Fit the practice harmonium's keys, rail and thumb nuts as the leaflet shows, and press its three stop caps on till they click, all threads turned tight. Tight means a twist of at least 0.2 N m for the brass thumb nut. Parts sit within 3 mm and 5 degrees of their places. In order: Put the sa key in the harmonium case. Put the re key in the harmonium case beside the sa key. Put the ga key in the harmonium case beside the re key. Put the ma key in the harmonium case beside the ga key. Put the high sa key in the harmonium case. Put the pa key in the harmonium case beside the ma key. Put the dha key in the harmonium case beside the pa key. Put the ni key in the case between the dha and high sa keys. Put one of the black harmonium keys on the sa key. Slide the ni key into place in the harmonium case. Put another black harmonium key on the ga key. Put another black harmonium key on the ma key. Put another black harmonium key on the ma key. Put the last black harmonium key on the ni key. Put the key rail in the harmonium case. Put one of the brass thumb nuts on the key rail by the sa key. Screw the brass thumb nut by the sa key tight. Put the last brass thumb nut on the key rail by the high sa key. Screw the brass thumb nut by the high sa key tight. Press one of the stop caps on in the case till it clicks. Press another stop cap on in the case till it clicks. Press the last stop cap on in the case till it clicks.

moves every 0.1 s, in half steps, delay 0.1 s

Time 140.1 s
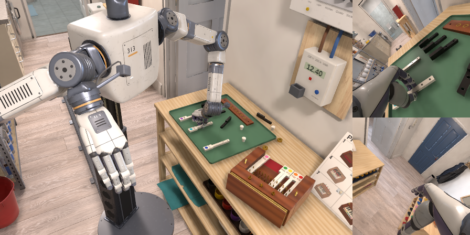C538 R468620361500600500560500420096t515488623i521606624m504606625r487607622l472604602e377607374 L537758566498600503545504411008t515467624i524444625m506444625r490460562l479461556e549644584

L513394482497482499500r500500497l500500498
L523380465494466496500
L533376447490448491500r500499497l500500498
L543384432485434484500
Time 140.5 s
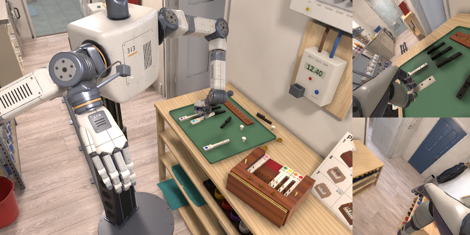C538 R468620361500600500560500420096t515488623i521606624m504606625r487607622l472604602e377607374 L539738562500600501557501418008t515467624i523445625m506444625r490460559l479460553e548631592

L547406422483426479500
L550436417483420472500t501483495r499499499l500499499
L550468412486418469500
L552488412490418468500
